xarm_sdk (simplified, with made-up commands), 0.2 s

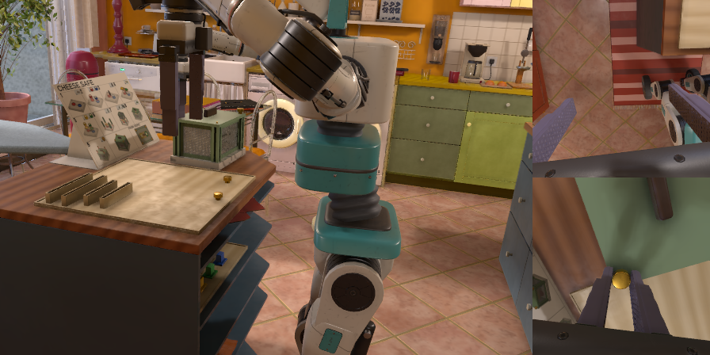R 568 -338 1030, 0 0 -100, -80 60 0, 24. L 310 369 1170, 0 0 -100, 0 -100 0, 128. Base. Camera 38 1182 1356, 14 -94 -32, -98 -16 5
right.set_servo_cartesian([568.2, -338.1, 1030.5, -179.9, 0.3, -126.7])
right.set_gripper_position(160)
left.set_servo_cartesian([310.5, 369.4, 1170.3, -180.0, 0.0, 0.1])
left.set_gripper_position(850)
base.move(0.0, 0.0, 0.0)

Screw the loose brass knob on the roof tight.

right.set_servo_cartesian([568.1, -338.1, 1031.6, -179.9, 0.3, -137.7])
right.set_gripper_position(260)
left.set_servo_cartesian([310.3, 369.5, 1170.3, -180.0, 0.0, 0.1])
